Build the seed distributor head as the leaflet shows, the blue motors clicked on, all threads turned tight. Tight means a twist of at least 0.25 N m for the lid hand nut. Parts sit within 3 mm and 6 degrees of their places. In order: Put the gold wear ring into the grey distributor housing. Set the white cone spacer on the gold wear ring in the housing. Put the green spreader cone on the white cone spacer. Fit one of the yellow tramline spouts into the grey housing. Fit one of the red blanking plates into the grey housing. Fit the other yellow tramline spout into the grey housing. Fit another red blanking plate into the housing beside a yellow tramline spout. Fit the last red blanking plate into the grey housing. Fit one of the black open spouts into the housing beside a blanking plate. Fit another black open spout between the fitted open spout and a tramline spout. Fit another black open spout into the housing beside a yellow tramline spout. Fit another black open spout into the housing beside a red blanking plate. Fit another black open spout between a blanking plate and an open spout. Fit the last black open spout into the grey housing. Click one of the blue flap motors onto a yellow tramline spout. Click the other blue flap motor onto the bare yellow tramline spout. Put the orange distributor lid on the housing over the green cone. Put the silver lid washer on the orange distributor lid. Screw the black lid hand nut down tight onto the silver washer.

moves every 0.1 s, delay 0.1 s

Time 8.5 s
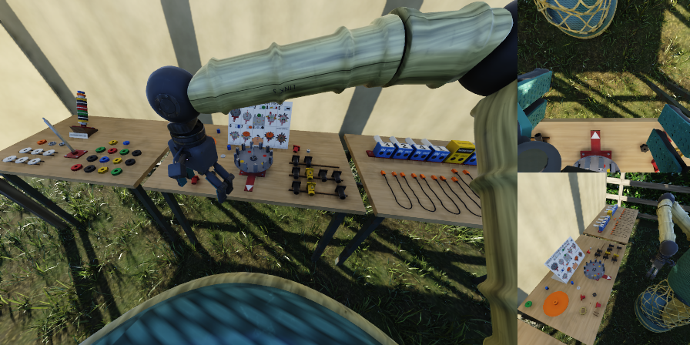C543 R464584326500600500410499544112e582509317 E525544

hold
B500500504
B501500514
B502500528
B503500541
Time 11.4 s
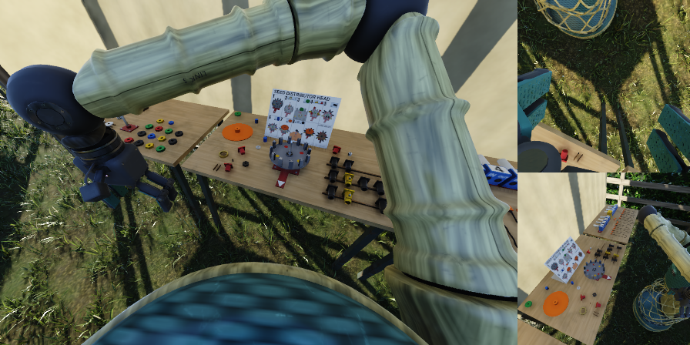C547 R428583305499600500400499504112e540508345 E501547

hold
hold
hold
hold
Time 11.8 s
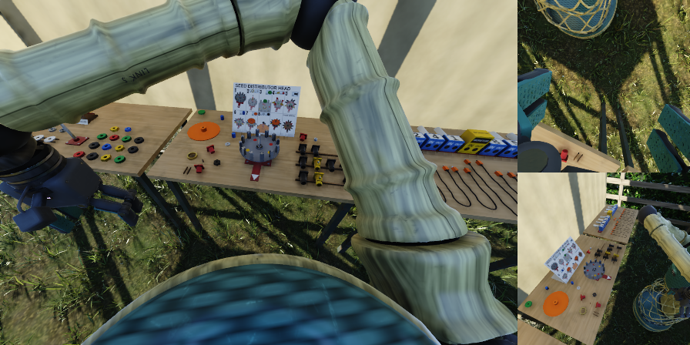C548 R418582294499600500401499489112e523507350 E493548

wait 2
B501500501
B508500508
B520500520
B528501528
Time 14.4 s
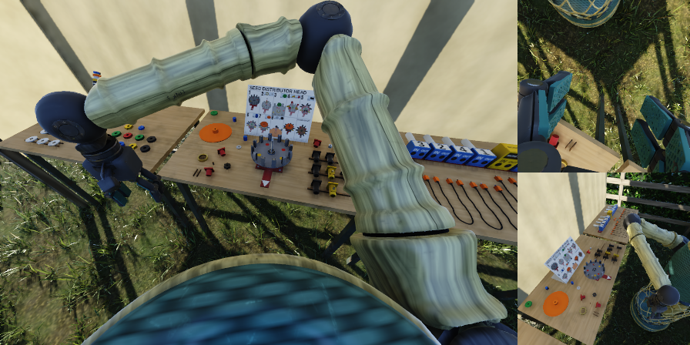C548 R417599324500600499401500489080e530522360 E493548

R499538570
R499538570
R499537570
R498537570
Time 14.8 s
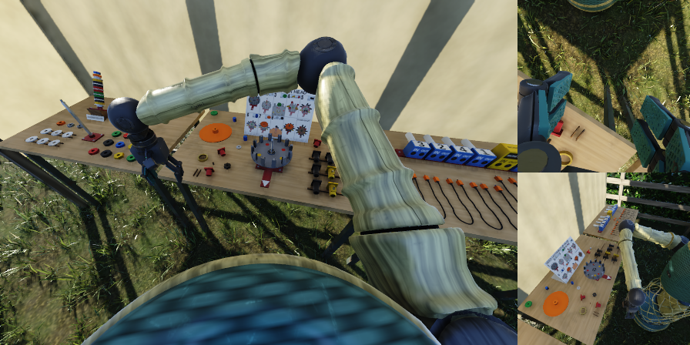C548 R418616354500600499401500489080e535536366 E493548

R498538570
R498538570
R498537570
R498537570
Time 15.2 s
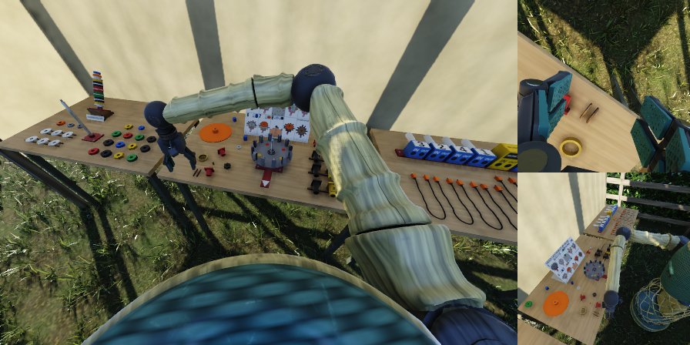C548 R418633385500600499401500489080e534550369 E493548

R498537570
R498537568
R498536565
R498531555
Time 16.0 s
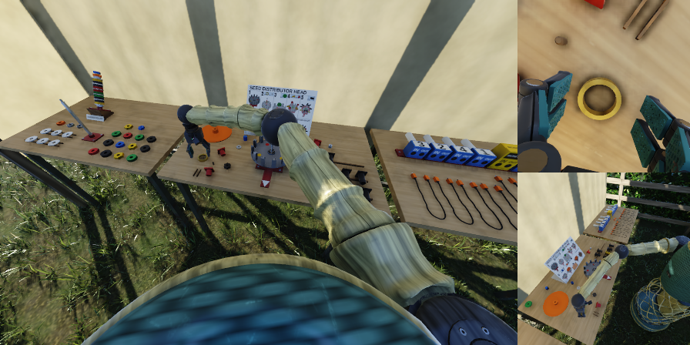C548 R418661434500600499401500489080e514578367 E493548

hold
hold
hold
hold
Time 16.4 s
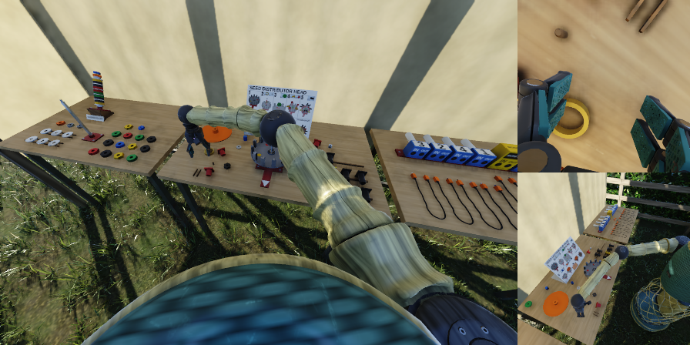C548 R418661435500600500401500489080e513578367 E493548

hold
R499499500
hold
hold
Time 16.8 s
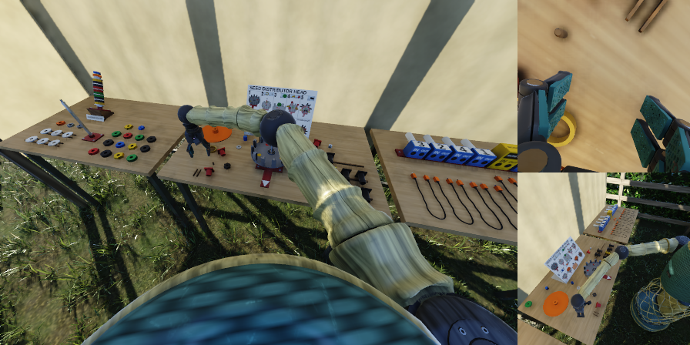C548 R418661435500600500401500489080e513578367 E493548

R500500500
hold
R500499500
R501494502500499500500
R504487506500497500500
R509479515500494500500
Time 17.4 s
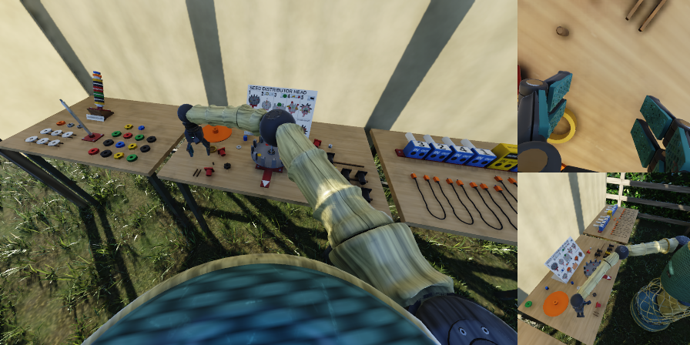C548 R418659436500600500401500487080e513578367 E493548

R514476523500491500500
R518487530500488500500
R520502533500487500500
R516517527500489500500
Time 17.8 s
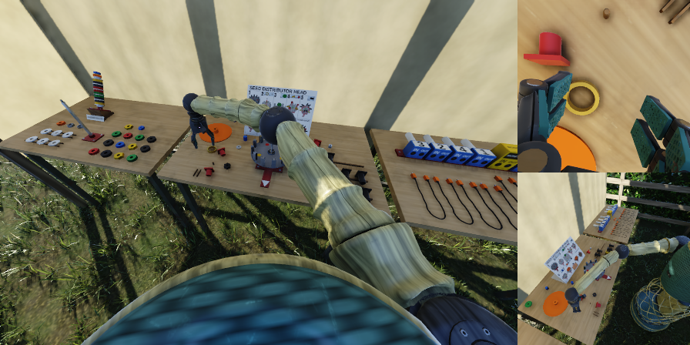C548 R425652447500600500404500473080e513576367 E493548

R510524518500492500500
R504520509
R501512503501499499500
hold
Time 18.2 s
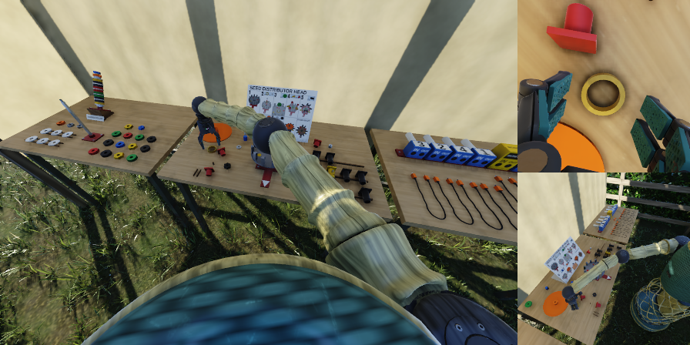C548 R429660454500600499407499464080e508583365 E493548

R500501500
hold
hold
R500503499
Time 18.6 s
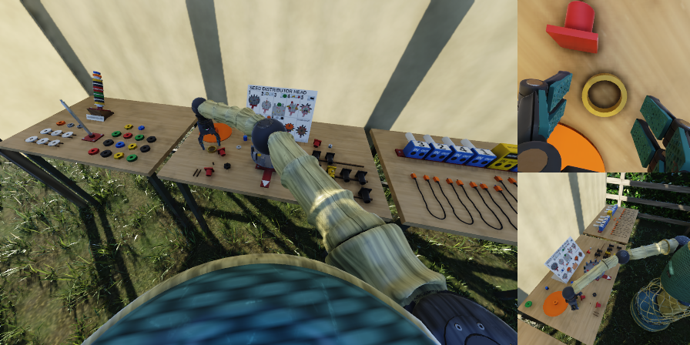C548 R429661454500600500407500463080e507584365 E493548

R500507499
R500512500
R500515500
R500513500
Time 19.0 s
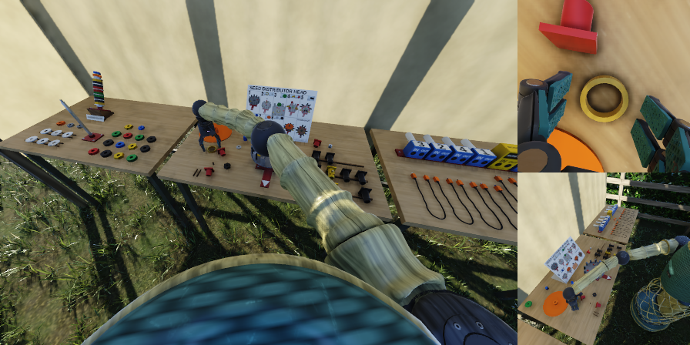C548 R429665454500600500407500463080e506586364 E493548

R500508500
hold
hold
R500500500500500500467
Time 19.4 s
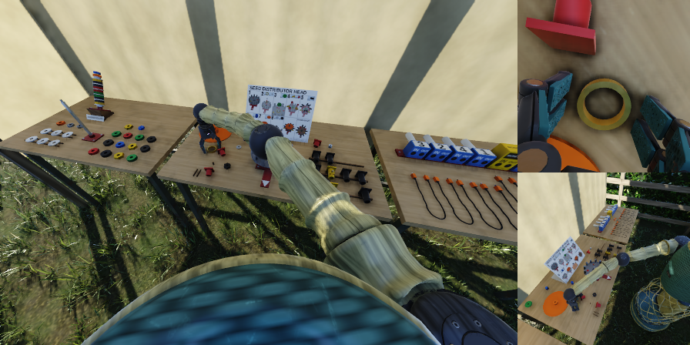C548 R429668454500600500407500463080e505588363 E493548

hold
hold
hold
hold
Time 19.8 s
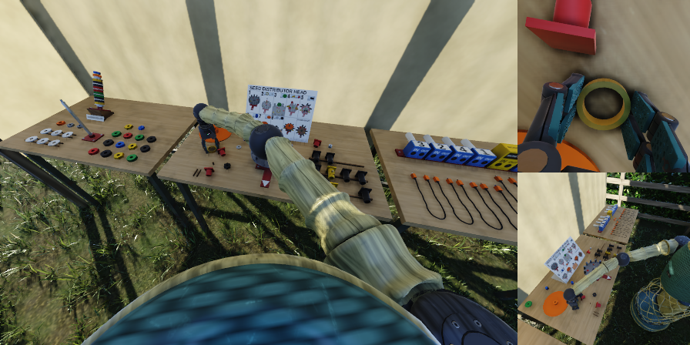C548 R429668454500600500407500463056e505588363 E493548

hold
R500495500
R500489500
R501476500
R503462499
R510452497
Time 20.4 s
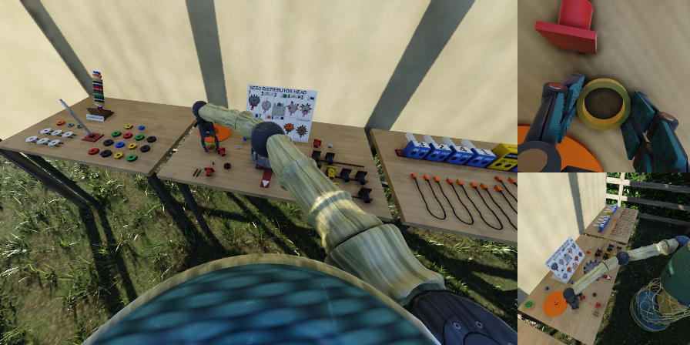C548 R429663454500600500407500463056e507585364 E493548

R519449494
R535449490e557454514
R549450486e570451512
R560451483
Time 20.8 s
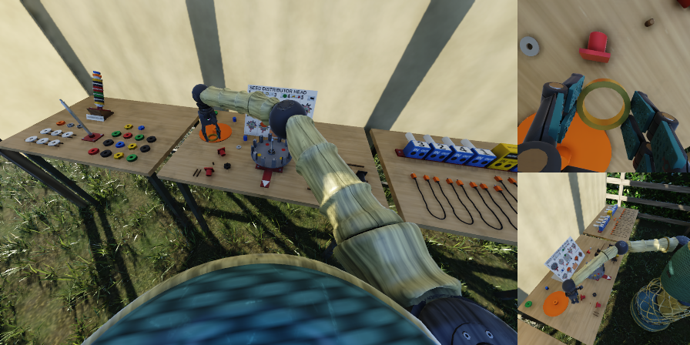C548 R437642451501600501407501463056e525568370 E493548

R565453481
R567463480
R569475479
R570487480
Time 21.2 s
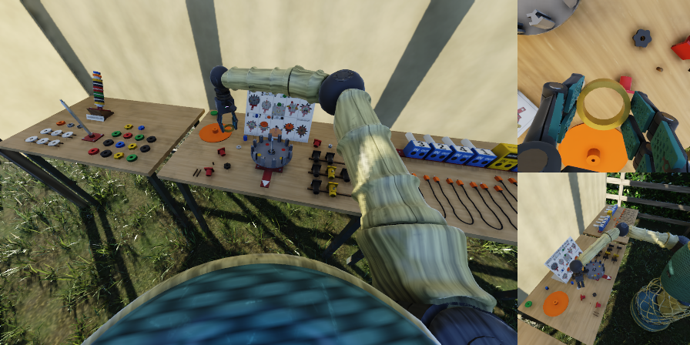C548 R464623443500600501407500463056e559551370 E493548

R571495480
R569499480
R566500480
R557500483
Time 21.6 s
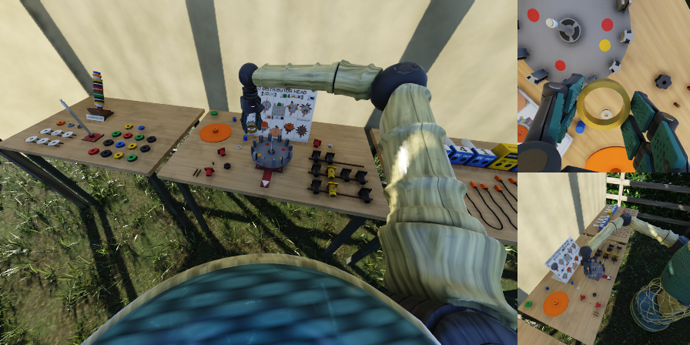C548 R494619434500600501407500463056e590546363 E493548

R546501486
R530505491
R515508496
R505507499499500499500
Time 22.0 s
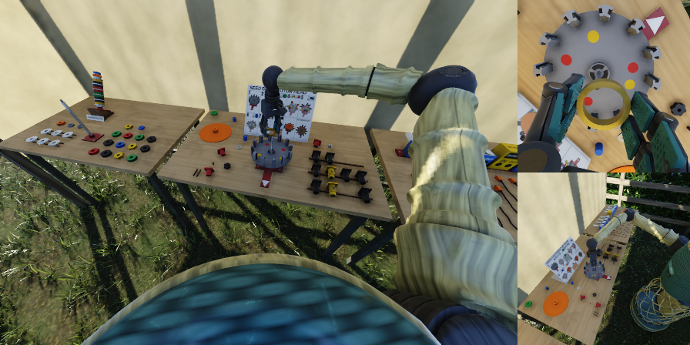C548 R514620428500600500407500463056e609546356 E493548

R501505500
hold
hold
hold
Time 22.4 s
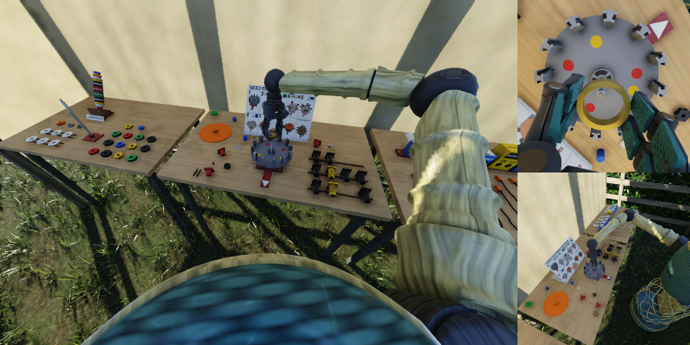C548 R516623428500600499407500463056e610547356 E493548

hold
R500501500
R501504500
R501511500
R501519500
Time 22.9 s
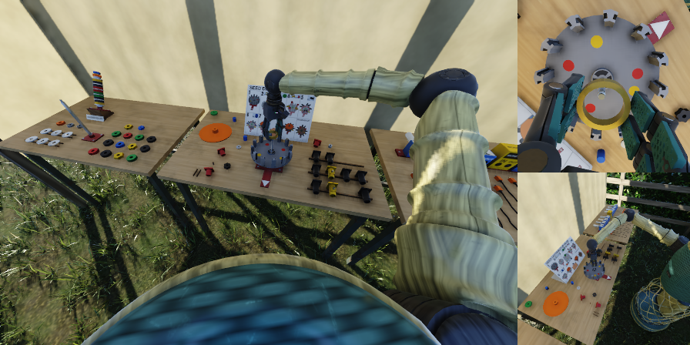C548 R516623428500600500407500463056e610547356 E493548

R501525500
R500529500
R500531500
R500530500
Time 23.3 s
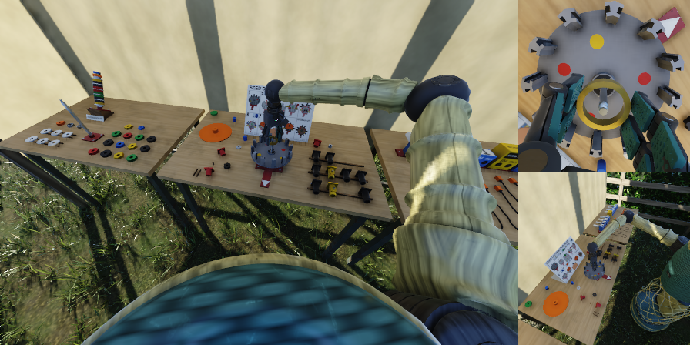C548 R517634428501600499407500463056e609552357 E493548

R500526500
R499521499
R499513499
R499506499
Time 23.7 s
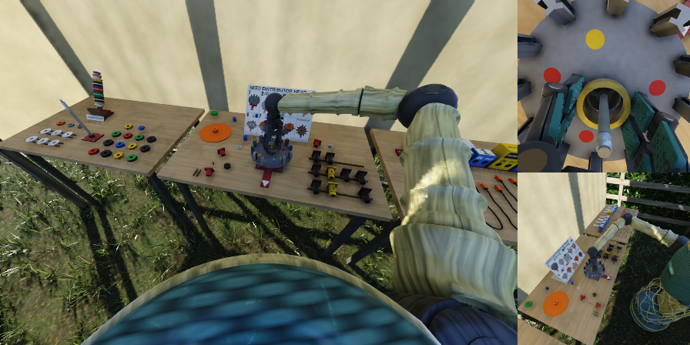C548 R517646428501600499407500463056e608557358 E493548

hold
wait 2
R500500500
hold
R500502500
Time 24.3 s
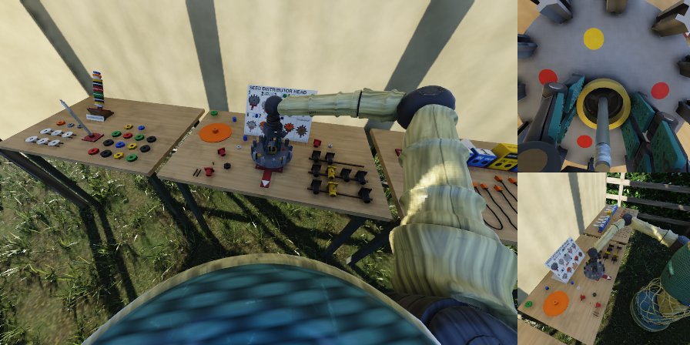C548 R517648428500600500407500463056e608558358 E493548

R500504499
R500505499
R500504500
R500503500
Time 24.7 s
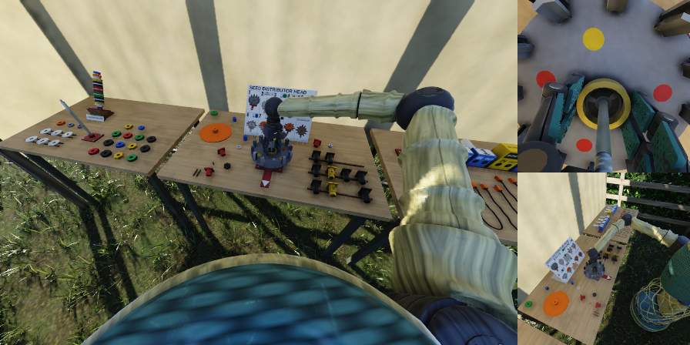C548 R517650428500600499407500463056e608559358 E493548

hold
hold
hold
R499500500500500500516
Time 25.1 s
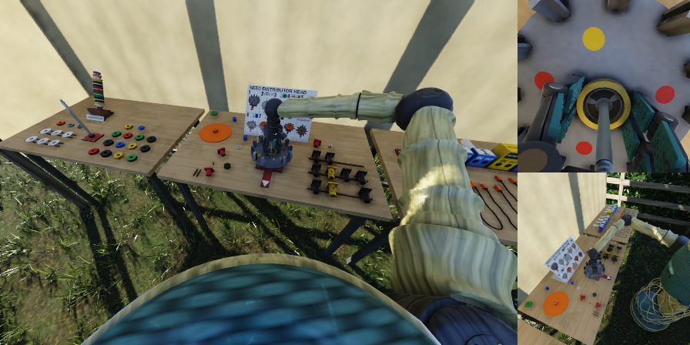C548 R517651428500600500407500463056e608559359 E493548

hold
hold
hold
R500497499
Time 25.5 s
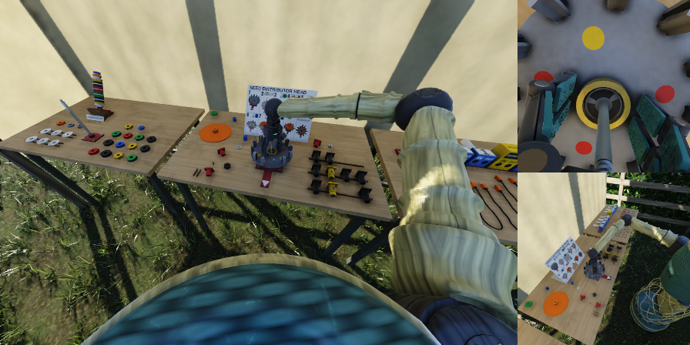C548 R517651428500600499407500463072e608559359 E493548

R500493499
R500483500
R499469500
R499456500
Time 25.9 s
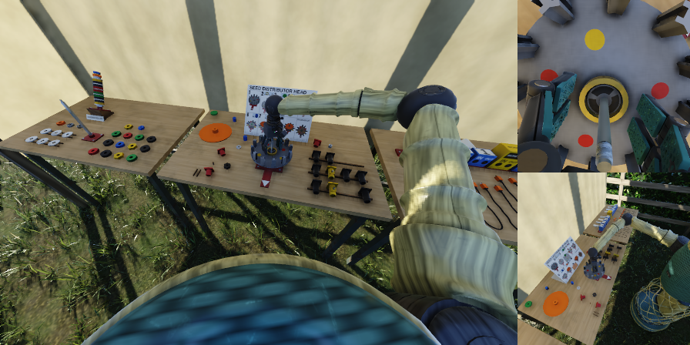C548 R517645428500600500407500463072e609557358 E493548

R500449500e505481494
R505450501500501500500
R514455505500503500500
R527467510500507500472
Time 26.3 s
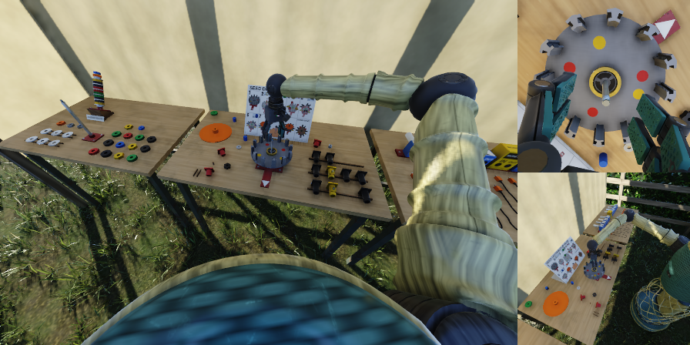C548 R518624428500600500407500464072e611549356 E493548

R542481514500511500500
R556494519500513500500
R564501522499515500500
R567509523499516500500
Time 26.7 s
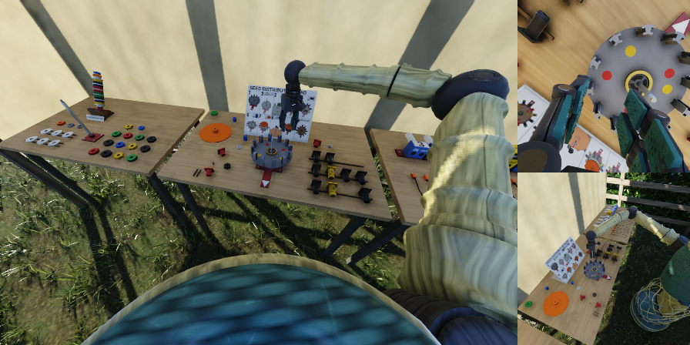C548 R539617435500600500402500481044e620546350 E493548

R567518523500517500500
R567526522501517499500
R567531523501516499500
R567534523501516499500e514522494
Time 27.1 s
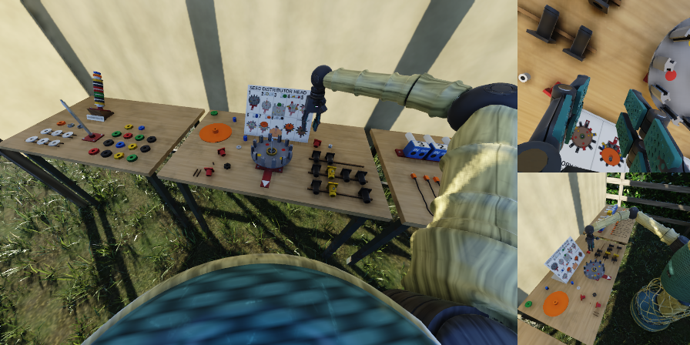C548 R568626445499600499400499506044e629551344 E493548

R568536523500517499500
R564535522501516500500
R558535520501514500500
R547535516501511499500
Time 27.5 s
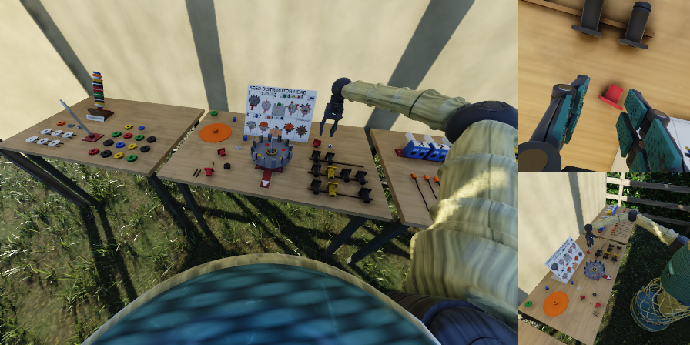C548 R597642454499600499405499530044e634560342 E493548

R532535512501508499500
R517531507501505499500
R506526503
R499519500
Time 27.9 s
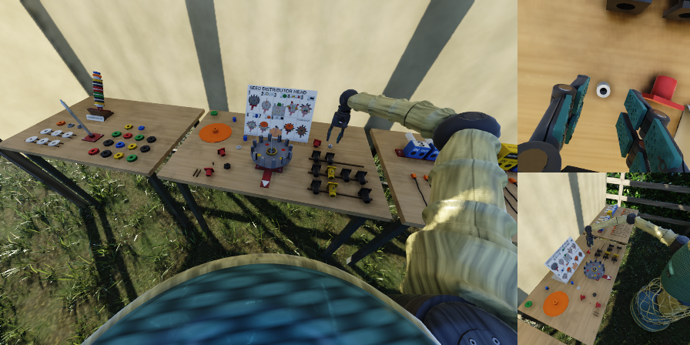C548 R610656458499600499408499540044e633568344 E493548

R498510499
R498504499
hold
R499499500
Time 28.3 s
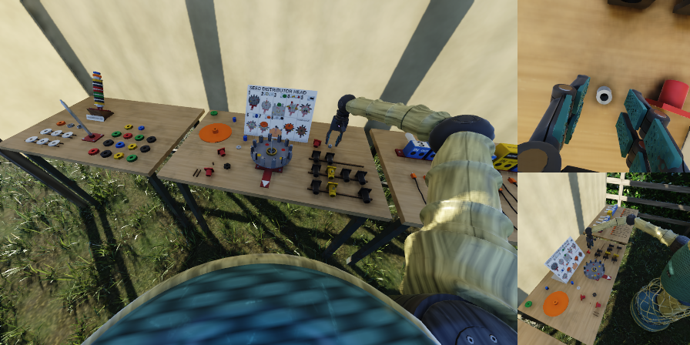C548 R610660458500600500408500540044e632570344 E493548

hold
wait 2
R499502499
R499505499
R500509499
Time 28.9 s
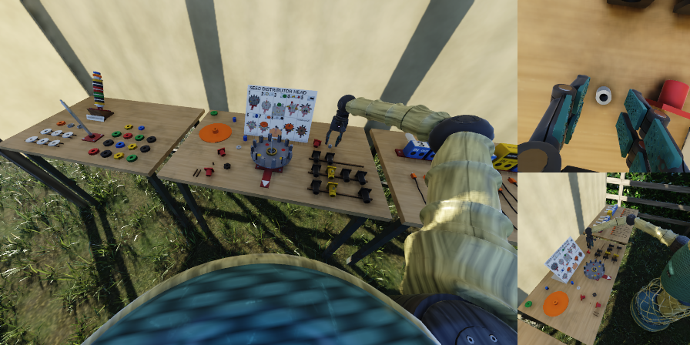C548 R610661458500600500408500540044e632571345 E493548

R500512499
R499511499
R499507500
hold
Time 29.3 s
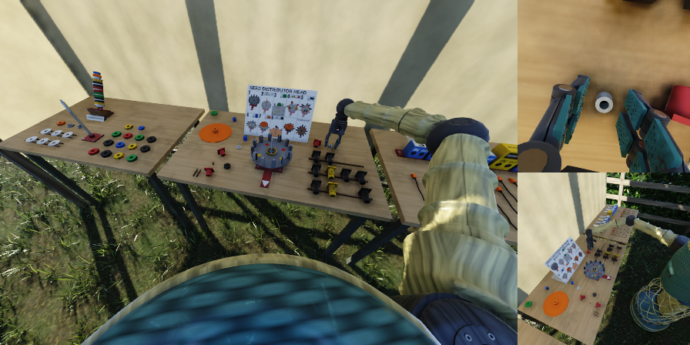C548 R610666458500600500408500540044e632573345 E493548

hold
R499499499500500500466
hold
hold
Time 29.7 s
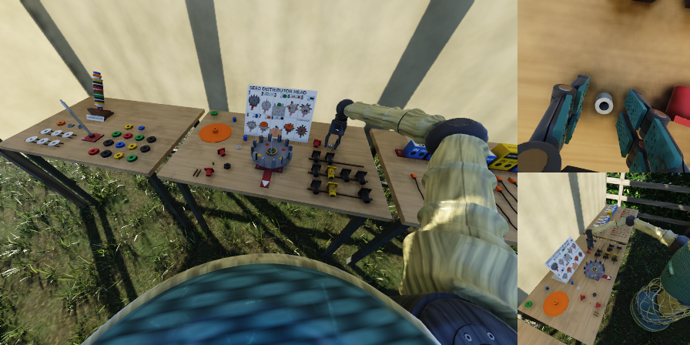C548 R610666458500600500408500540039e631573345 E493548

hold
hold
hold
hold
R499499500500500500490
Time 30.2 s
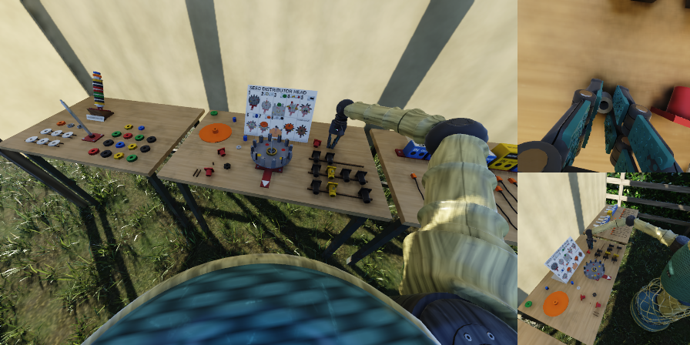C548 R610666458500600500408500540015e631573345 E493548

hold
hold
hold
hold
R499495499
